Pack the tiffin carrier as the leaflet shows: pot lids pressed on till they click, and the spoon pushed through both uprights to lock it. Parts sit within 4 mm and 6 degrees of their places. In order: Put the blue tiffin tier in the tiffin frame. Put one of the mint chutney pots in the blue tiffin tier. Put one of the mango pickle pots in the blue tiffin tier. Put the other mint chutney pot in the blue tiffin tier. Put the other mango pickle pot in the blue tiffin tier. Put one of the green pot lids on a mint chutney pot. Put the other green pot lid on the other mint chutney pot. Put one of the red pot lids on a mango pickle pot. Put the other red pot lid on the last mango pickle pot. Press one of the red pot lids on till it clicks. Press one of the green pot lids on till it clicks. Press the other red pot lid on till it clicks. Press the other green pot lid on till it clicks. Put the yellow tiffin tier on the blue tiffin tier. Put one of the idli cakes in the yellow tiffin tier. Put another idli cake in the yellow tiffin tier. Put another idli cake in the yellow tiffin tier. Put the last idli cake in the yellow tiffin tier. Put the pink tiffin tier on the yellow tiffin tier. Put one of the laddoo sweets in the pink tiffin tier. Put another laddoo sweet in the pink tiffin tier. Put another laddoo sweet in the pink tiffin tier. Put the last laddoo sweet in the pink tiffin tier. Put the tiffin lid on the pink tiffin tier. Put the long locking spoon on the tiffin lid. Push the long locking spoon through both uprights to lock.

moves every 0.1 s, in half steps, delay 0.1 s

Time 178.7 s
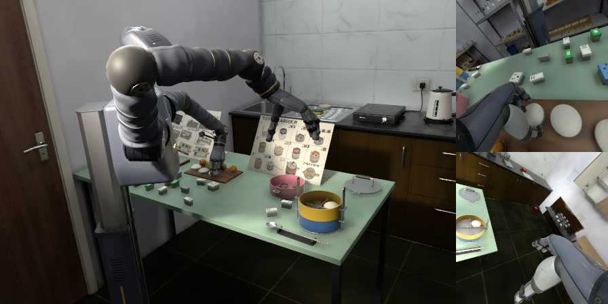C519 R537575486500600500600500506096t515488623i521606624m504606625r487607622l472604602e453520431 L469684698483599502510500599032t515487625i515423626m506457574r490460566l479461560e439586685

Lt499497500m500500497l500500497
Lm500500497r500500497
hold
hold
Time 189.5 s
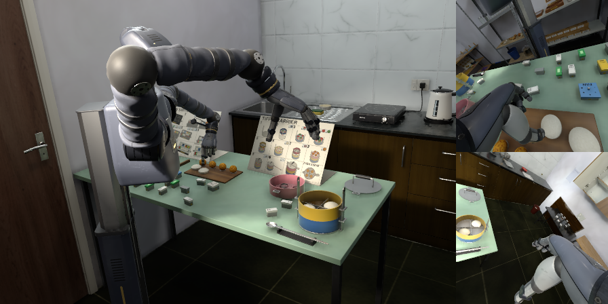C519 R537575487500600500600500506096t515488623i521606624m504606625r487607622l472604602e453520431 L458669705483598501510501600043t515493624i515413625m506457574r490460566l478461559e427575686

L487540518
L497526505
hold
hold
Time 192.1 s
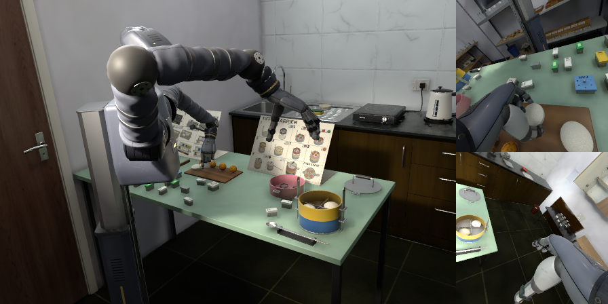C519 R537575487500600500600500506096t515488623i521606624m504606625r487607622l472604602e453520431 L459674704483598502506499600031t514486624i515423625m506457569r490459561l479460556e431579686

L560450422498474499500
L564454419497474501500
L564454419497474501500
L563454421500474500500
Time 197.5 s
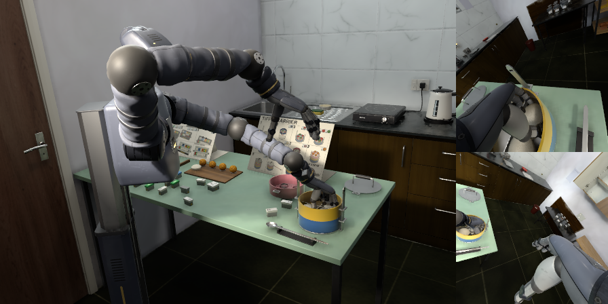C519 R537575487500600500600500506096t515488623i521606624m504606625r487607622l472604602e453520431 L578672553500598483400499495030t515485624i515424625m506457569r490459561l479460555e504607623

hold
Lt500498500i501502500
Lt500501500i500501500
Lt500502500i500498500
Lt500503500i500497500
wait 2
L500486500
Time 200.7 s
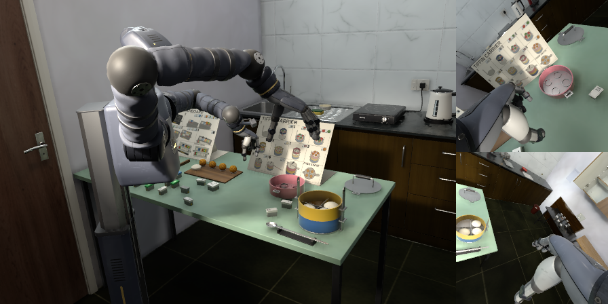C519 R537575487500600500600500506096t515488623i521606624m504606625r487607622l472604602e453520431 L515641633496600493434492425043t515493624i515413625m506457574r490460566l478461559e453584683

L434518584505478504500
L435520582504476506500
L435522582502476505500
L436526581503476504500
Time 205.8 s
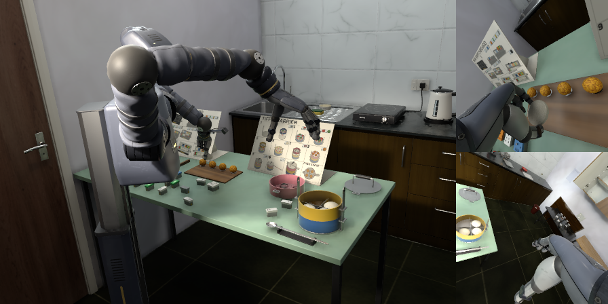C519 R537575487500600500600500506096t515488623i521606624m504606625r487607622l472604602e453520431 L464662702483599501492500400031t515486624i515424625m506457569r490459562l479461556e408562682

L574482417500526500500
L574482417500524500500
L573482419500524500500
L573482419500526500500
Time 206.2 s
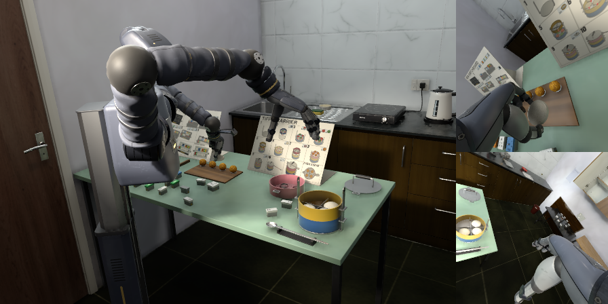C519 R537575487500600500600500506096t515488623i521606624m504606625r487607622l472604602e453520431 L480658684483598505474501404030t515486624i515424625m506457569r490459562l479461556e416568685

L573482419498526499500
L573482419498524499500
L573482419500524500500
L573482419500526500500
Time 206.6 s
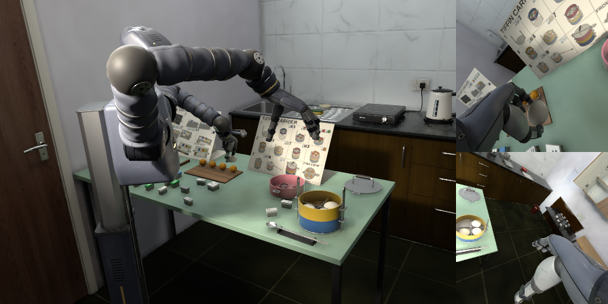C519 R537575487500600500600500506096t515488623i521606624m504606625r487607622l472604602e453520431 L495654667485599508456500410030t515486624i515424625m506457569r490459562l479461556e430576686

L573482419500526500500e587532488
L573482419500526500500
L573482419500524500500
L571482418498524499500
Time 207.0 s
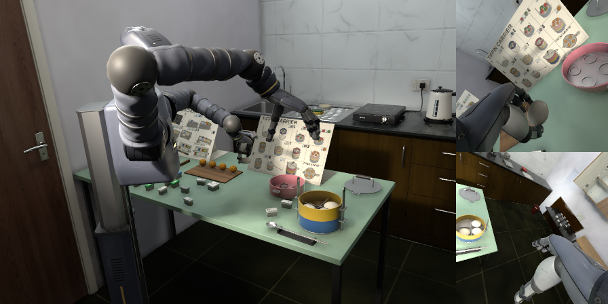C519 R537575487500600500600500506096t515488623i521606624m504606625r487607622l472604602e453520431 L511651649486598511440500420030t515486624i515424625m506457569r490459562l479461556e448584684

L573482419498526499500
L572482421500526500500
L572482421500524500500e582512457
L573482419500524500500e578506455
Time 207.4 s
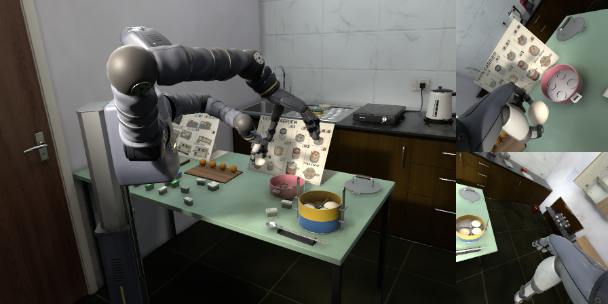C519 R537575487500600500600500506096t515488623i521606624m504606625r487607622l472604602e453520431 L527647632488598513426500433030t515486624i515425625m506457569r490459562l479461556e467589677

L573482419500526500500e573502452
L571482418499526497500e567500450
L571480418499526497500e566498444
L570480420500526500500e563496441
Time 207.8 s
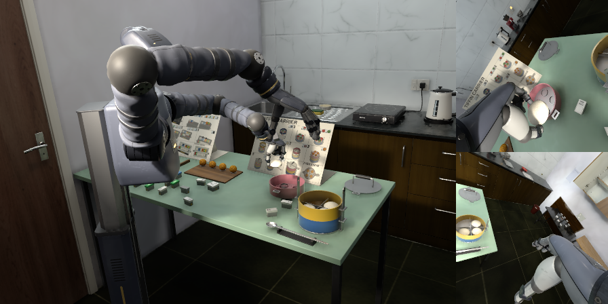C519 R537575487500600500600500506096t515488623i521606624m504606625r487607622l472604602e453520431 L543643615491599515415500448030t515486624i515425625m506457569r490459562l479461556e483590666

L572482421500524500500e560492437
L573482419499524497500
L573482419499526497500
L570488420498526499500
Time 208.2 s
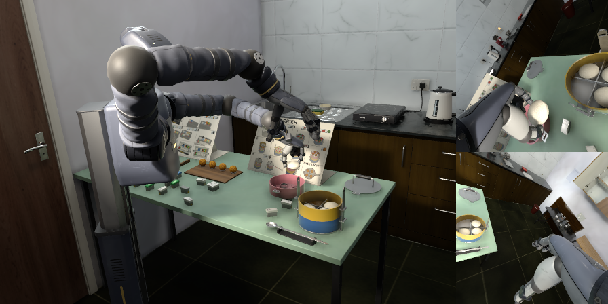C519 R537575487500600500600500506096t515488623i521606624m504606625r487607622l472604602e453520431 L559639597494598516406500465030t515486624i515425625m506457569r490459562l479461556e496588653

L569508424498524499500
L563532430501522498500
L546564449501516498500e521522446
L528584469498510499500
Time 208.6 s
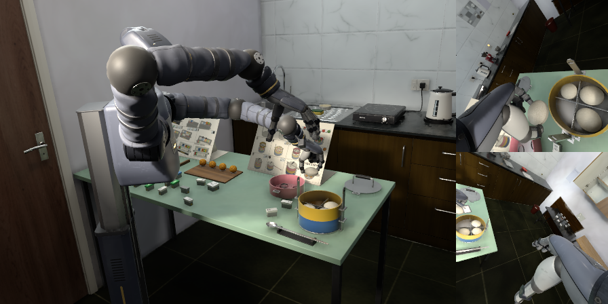C519 R537575486500600500600500506096t515488623i521606624m504606625r487607622l472604602e453520431 L573642581496598518402500481030t515486624i515425625m506457569r490459562l479461556e505589638

L511576490
L502554501
L498528504499500497500
L497512501
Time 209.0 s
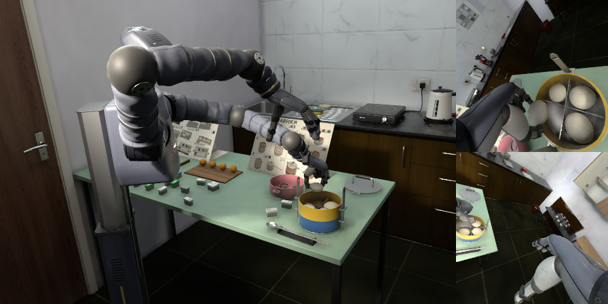C519 R537575487500600500600500506096t515488623i521606624m504606625r487607622l472604602e453520431 L576656579497599517401500484030t515486624i515425625m506457569r490459562l479461556e506596632

hold
Lt499497500i501503500r500500499l500499499
hold
hold
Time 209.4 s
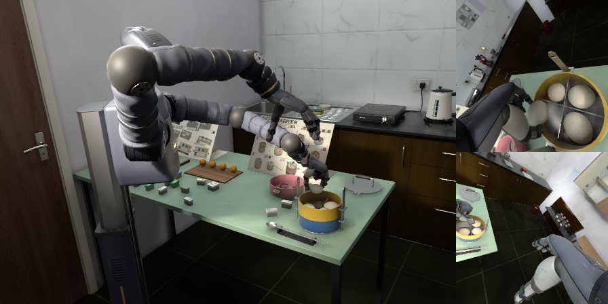C519 R537575486500600500600500506096t515488623i521606624m504606625r487607622l472604602e453520431 L575657579498599517401500484030t514486624i515425625m506457569r490459562l479460556e505597632

hold
L500518500t500496500i500504500
L500536500
L500550500
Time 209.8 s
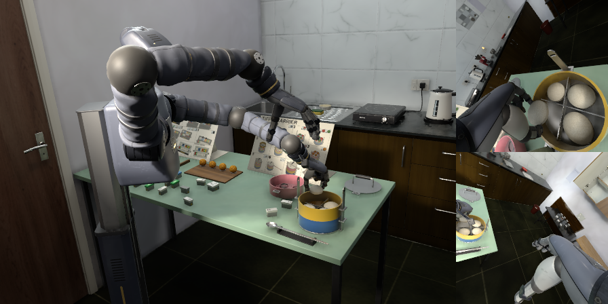C519 R537575487500600500600500506096t515488623i521606624m504606625r487607622l472604602e453520431 L576660579498599517401500484030t514486624i515425626m506457569r490459561l478460555e505597632

L500550500
L499540502
L500528500
L500518500e500504496
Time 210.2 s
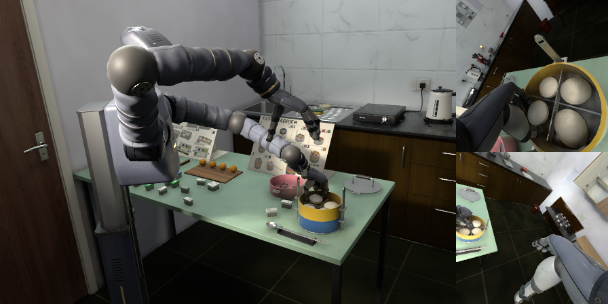C519 R537575487500600500600500506096t515488623i521606624m504606625r487607622l472604602e453520431 L576669579497599517401500484030t514485624i515425626m506457569r490459561l478460555e504602630

L498516499e503500495
Lt501496500e502500496
L500504500
hold
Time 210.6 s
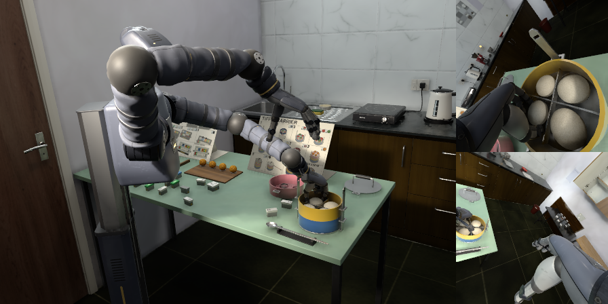C519 R537575487500600500600500506096t515488623i521606624m504606625r487607622l472604602e453520431 L576672579498599517401500484030t514485624i515425626m506457569r490459561l478460555e504603629

hold
Lt500497500i500503500
Lt500499500i500501500
Lt500501500i500499500
Lt500502500i500498500
Lt500504500i500497500
Li500497500
Lt500502500i500496500m500500501r500500501l500500501
Lt500499500m500500503r500500502l500500502
L500494500t501498500m500500504l501501503
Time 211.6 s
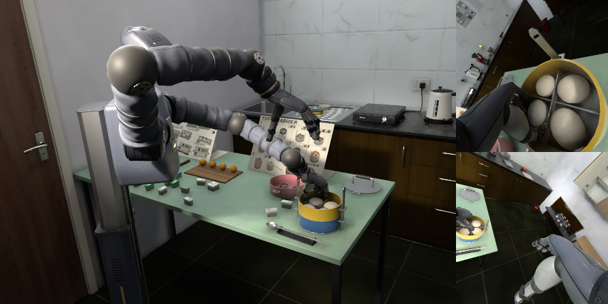C519 R537575487500600500600500506096t515488623i521606624m504606625r487607622l472604602e453520431 L576672579498599517401500484036t514490624i515420626m506457570r490459562l478460556e504603629

L500472500r500500502
L499444502
L499418502500502500500r500500502l500500501
L499402506501504503500e506450525
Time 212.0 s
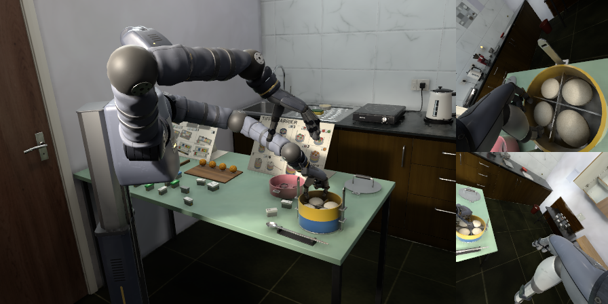C519 R537575487500600500600500506096t515488623i521606624m504606625r487607622l472604602e453520431 L575664579498599517401500484035t515488624i515419626m506457573r490459564l479461558e504601631

L495410520500516504500m500500501e498448541
L492432536499528506500
L490464546497534507500
L491488549497538507500
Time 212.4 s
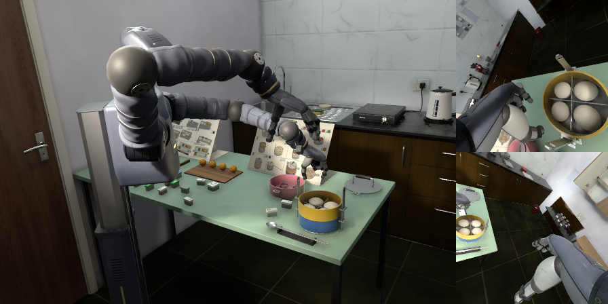C519 R537575486500600500600500506096t515488623i521606624m504606625r487607622l472604602e453520431 L574647584497599517400497499035t515488624i515419626m506457574r490459565l479461559e504591639

L490500550497538507500
L489500548497538507500
L490500546497536507500
L491500542498534508500
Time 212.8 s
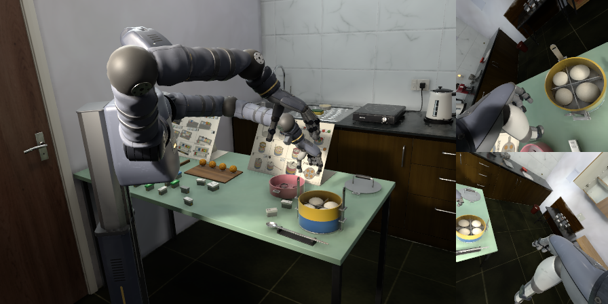C519 R537575487500600500600500506096t515488623i521606624m504606625r487607622l472604602e453520431 L572647594497599516404492527035t515488624i515419626m506457574r490459565l479461559e497589652

L492500536499528506500
L495500524498520504500
L497500512
L498500504499502502500
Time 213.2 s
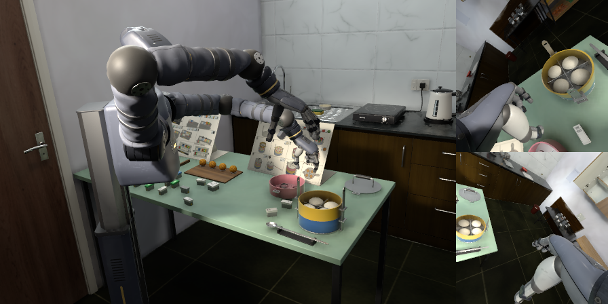C519 R537575487500600500600500506096t515488623i521606624m504606625r487607622l472604602e453520431 L571647601496599515411489544035t515488624i515419626m506457574r490459565l479461559e492588658

hold
L500500500500500500500
hold
Lt500502500i501497500m500500504
Lt500510501i503488501m499496522
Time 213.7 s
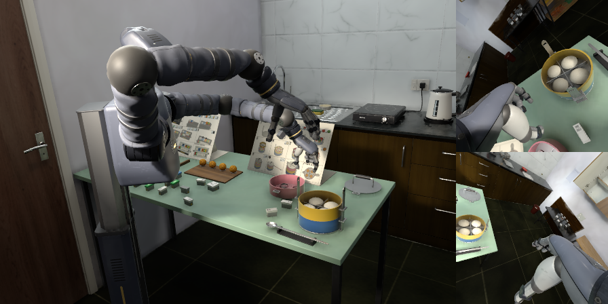C519 R537575487500600500600500506096t515488623i521606624m504606625r487607622l472604602e453520431 L570647601495599515411489544035t515488624i515419626m506457575r490459565l479461559e492588658

Lt500518500i505482500m498475542
Lt500520498i506484499m499451542
Lt500514498i506488498m501444525
Lm502465506
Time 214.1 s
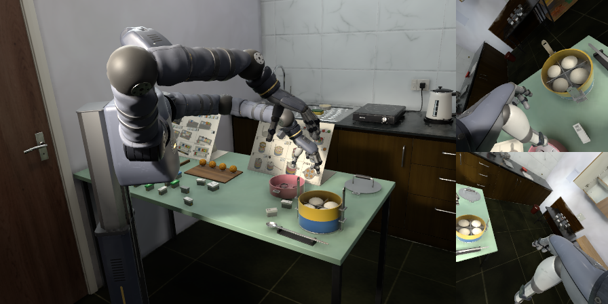C519 R537575487500600500600500506096t515488623i521606624m504606625r487607622l472604602e453520431 L570647601495599515411489544083t515507624i521399626m504421623r490459565l479461559e492588658

Lm501483500
hold
L500500500500502500500t500496501i500504500m500506500
L498510510499508502500t500489501i500512500m500512500e495496506
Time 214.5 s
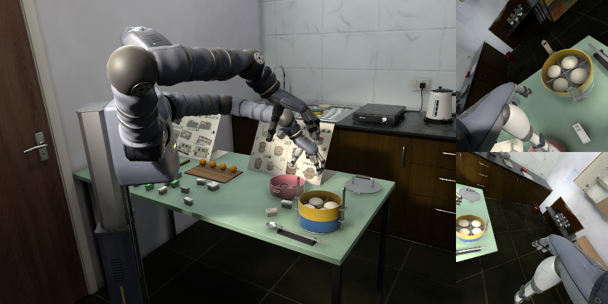C519 R537575487500600500600500506096t515488623i521606624m504606625r487607622l472604602e453520431 L570647601495599515411489544096t515512623i524396625m506395625r490459565l479461559e492588658

L497522521498516504500t500486501i500510500m500512500
L494534532498524504500t500487500i500507499m500512500
L491544538497530505500t500488500i500510499m500512500
L491546544497532505500t500488500i500511500m500512500
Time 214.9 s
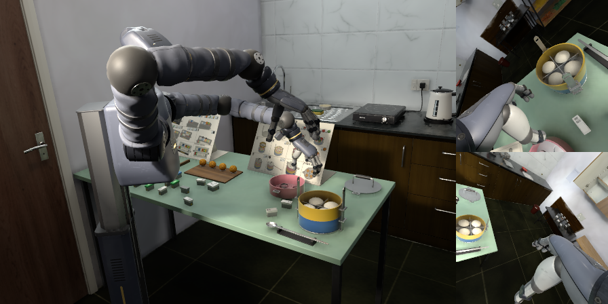C519 R537575486500600500600500506096t515488623i521606624m504606625r487607622l472604602e453520431 L570652606495599515418487556071t515496624i523409626m506411625r490459565l479461559e490589660

L491548544497534507500t500488500i500511500m500512500
L490548541498536508500t500489500i500512500m500512500
L491546542499534506500t500490500i500512500m500511500
L492544540497532505500t500491500i500507500m500505500
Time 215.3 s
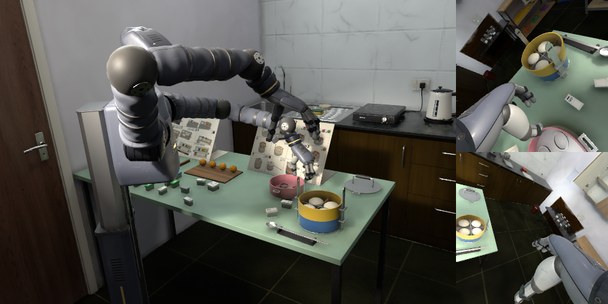C519 R537575487500600500600500506096t515488623i521606624m504606625r487607622l472604602e453520431 L567662615493599515436484575040t515481624i523425625m506427625r490459565l479461559e487594661

L491542538497530505500t500497500i500505500m500504500
L493532530498526504500t500497500
L495522520499518502500t500497499i500503499m500502499
L498512510t500498500i500501500m501500500
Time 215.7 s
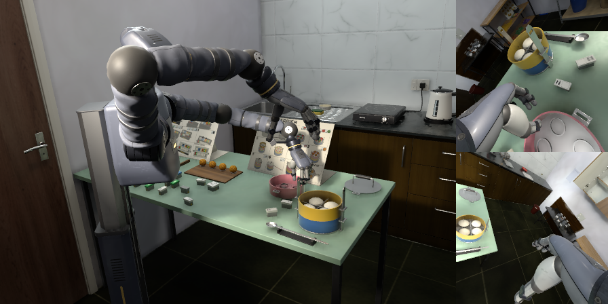C519 R537575487500600500600500506096t515488623i521606624m504606625r487607622l472604602e453520431 L566670623493599514453484587028t515475624i523432625m506433625r490459565l479461559e487599659

L498504504502502501500t500497500i500502500m500502500
Lt500498500r500500498l500500498
Lt500501500i501500500m500499500r500501501l500500501
Li500499500m500498500
hold
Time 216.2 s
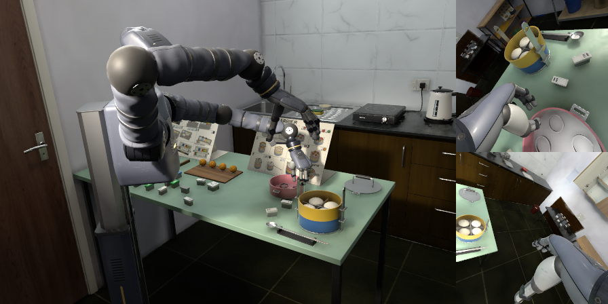C519 R537575487500600500600500506096t515488623i521606624m504606625r487607622l472604602e453520431 L566671624493599515455483588025t515473624i524434625m506433625r490460565l479461559e488599658

hold
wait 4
L500516500
L500532500
L501542498
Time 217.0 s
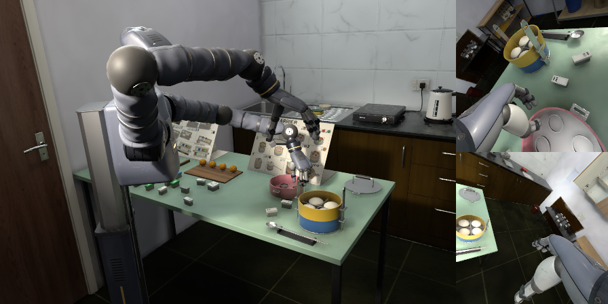C519 R537575487500600500600500506096t515488623i521606624m504606625r487607622l472604602e453520431 L566674624492599515455483587026t515474624i523433625m506432625r490460566l479461560e488600658

L500542500t500496500i500504500m500504500
L500538500t500495500e507512485
L500530500t500495500i500505500m500505500
L500516500t500496500i500505500m500505500
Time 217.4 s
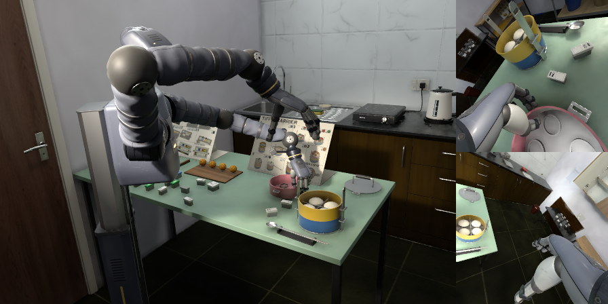C519 R537575487500600500600500506096t515488623i521606624m504606625r487607622l472604602e453520431 L566682624492599515455483587019t515470624i523437625m506436625r490460566l479461560e489604655

Lt500496500i500505500m500505500
Lt500496500i500505500m500505500
Lt500496500i500505500m500505500
Lt500496500i500505500m500505500
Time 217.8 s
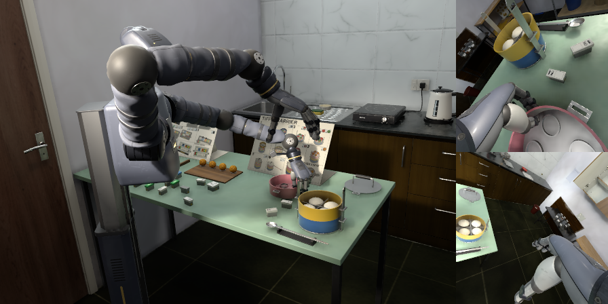C519 R537575487500600500600500506096t515488623i521606624m504606625r487607622l472604602e453520431 L566683624492599515455483587008t515465624i523443625m506442625r490460566l479461560e489605654

Lt500496500i500505500m500505500
Lt500496500i500505500m500499500
Lt500499500i500501500m500501500
Lt502482492i498509495m500509495r500499498l500500498
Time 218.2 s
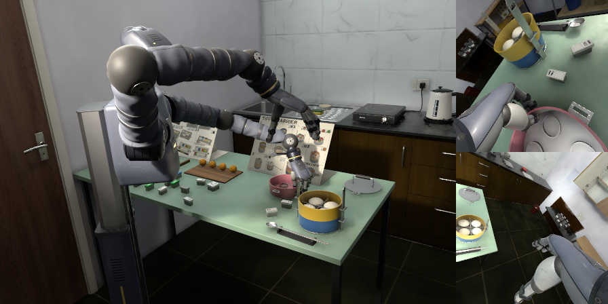C519 R537575487500600500600500506096t515488623i521606624m504606625r487607622l472604602e453520431 L566683624493599515455483587002t515463625i524447626m506445626r490460566l479461560e489604654

Lt505465481i495517491m499518490r500500497
Lt507456471i494523487m498522486r500500497l501500497
Lm498521487r500500497
Lt506456471r500500497l501499497
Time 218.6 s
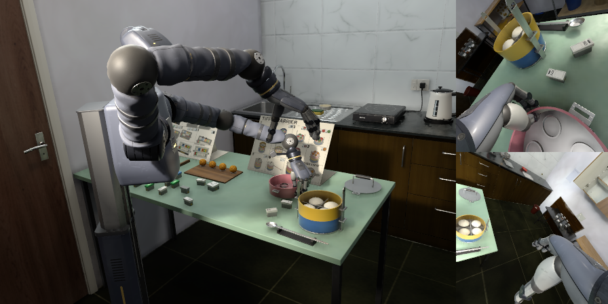C519 R537575487500600500600500506096t515488623i521606624m504606625r487607622l472604602e453520431 L566683624493599515455483587000t516460624i526449625m506448624r490460563l479461557e489605654

Li493523488r500500497
L500486500t507457472i494523487r500500497l500500498
L500460500r500500497l500500498
L501432498
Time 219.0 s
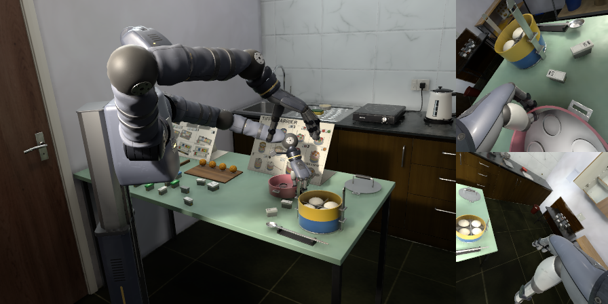C519 R537575487500600500600500506096t515488623i521606624m504606625r487607622l472604602e453520431 L566682624493599515455483588000t516460624i524448625m506448624r491460560l479460554e489604654

L503408495500496500500r499499498l500499498
L508394488500490500500
L511394481501482503500e503446517
L516406470501474503500r500499499l500499499e510452507
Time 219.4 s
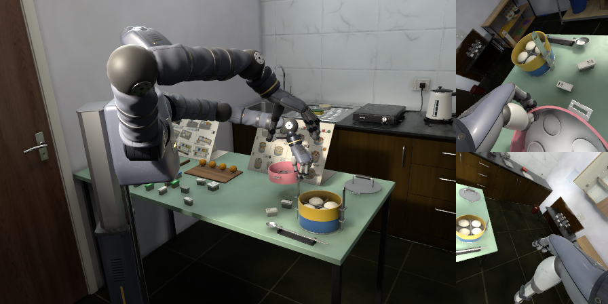C519 R537575487500600500600500506096t515488623i521606624m504606625r487607622l472604602e453520431 L567662622492599514450484585000t515460624i523448625m506448624r490459557l479459552e487597660

L521424464502466501500e513460500
L525440461500462500500e517468492
L526448459499462502500r500498499
L524454458501464503500
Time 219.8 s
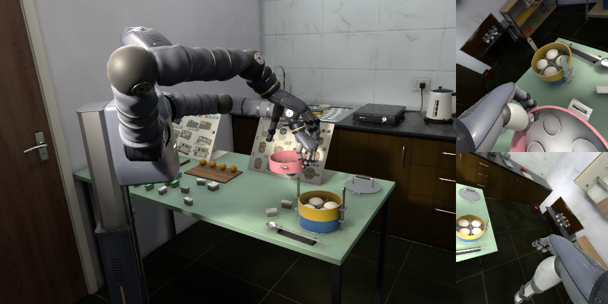C519 R537575487500600500600500506096t515488623i521606624m504606625r487607622l472604602e453520431 L571647614489599511430484570000t516460624i523448625m506448624r490458557l478458551e490588660

L523458460502464501500
L523460460502462501500
L523462460502462501500
L523468460500462500500
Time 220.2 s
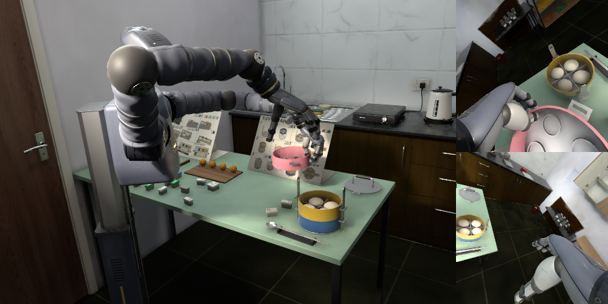C519 R537575487500600500600500506096t515488623i521606624m504606625r487607622l472604602e453520431 L577638606486599508414483549000t516460624i523448625m506448624r490457556l478458551e494583656

L525474461500462500500
L524482463502462501500
L523486460502462501500e525482461
L523494460499464502500e527486455
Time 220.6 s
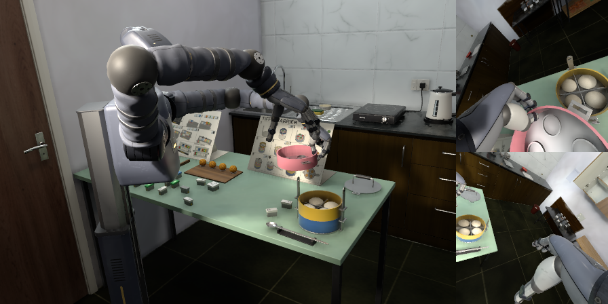C519 R537575487500600500600500506096t515488623i521606624m504606625r487607622l472604602e453520431 L582633597484599504404484523000t516460624i523448625m506448624r490457556l478458551e500580649

L523498460499464502500e527494451
L523504460502462501500e524498447
L522508462502462501500e527500442
L523510460500462500500e523498442
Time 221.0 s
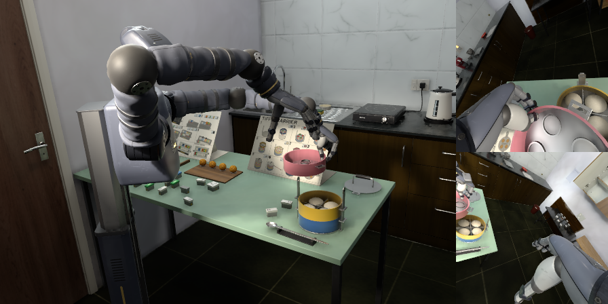C519 R537575487500600500600500506096t515488623i521606624m504606625r487607622l472604602e453519431 L587634588484599500401484496000t516460624i523448625m506448624r490457556l478458551e506578639

L523510460500464500500t506457472m498519488
L520508461500464500500
L520508463499464502500
L517508468501470503500
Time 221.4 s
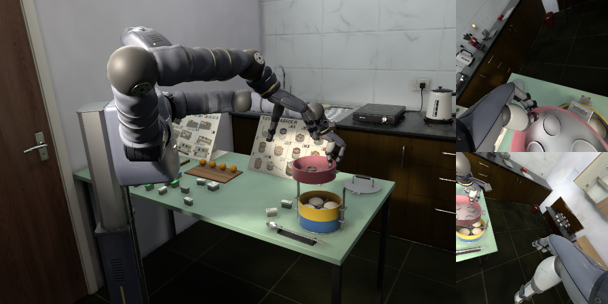C519 R537575487500600500600500506096t515488623i521606624m504606625r487607622l472604602e453520431 L592636580485599495406484469000t515460624i523448625m507448624r490457556l478458551e511578625

L513504477502478501500
L509502486500488500500
hold
L498500499497498501500
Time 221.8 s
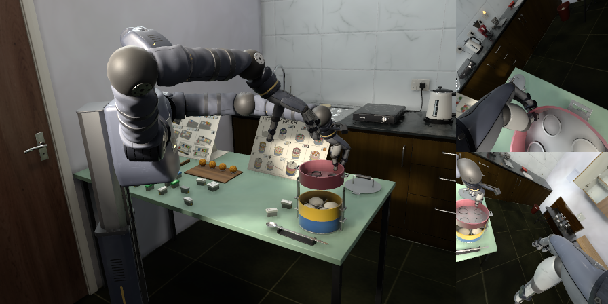C519 R537575486500600500600500506096t515488623i521606624m504606625r487607622l472604602e453520431 L595638575485599493412484456000t515460624i523448625m507448624r490457556l478458551e513579614

hold
L499498502
hold
hold
hold
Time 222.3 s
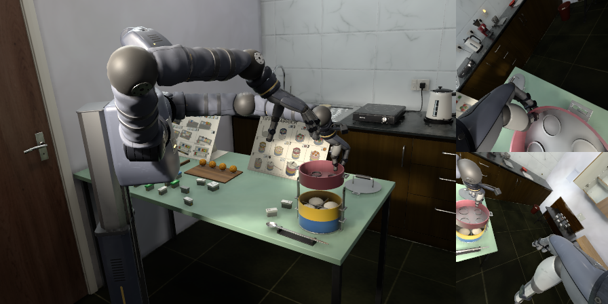C519 R537575487500600500600500506096t515488623i521606624m504606625r487607622l472604602e453520431 L595638575485599492412483456000t515460624i523448625m507448624r490457556l478458551e513579614

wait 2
L498504499498504504500
L499514497498506504500
L499528497496506503500
L501538498
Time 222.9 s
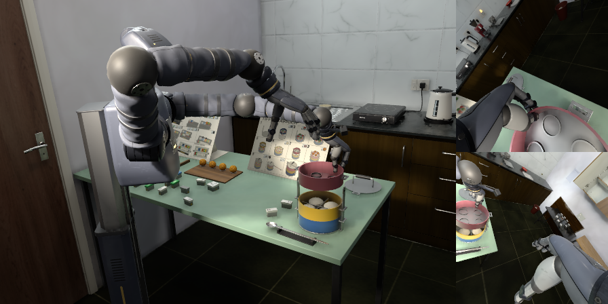C519 R537575486500600500600500506096t515488623i521606624m504606625r487607622l472604602e453520431 L595641575483598492411482459000t515460624i523448625m507448624r490457556l478458551e513581614

L499538502
L500532500
L498524499
L498520499
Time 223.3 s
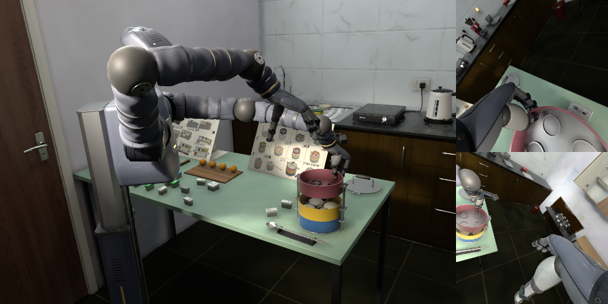C519 R537575487500600500600500506096t515488623i521606624m504606625r487607622l472604602e453520431 L595648575483598492411481459000t515460624i523448625m507448624r490457556l478458551e512585613

L500514500
L499512502
L498508499
hold
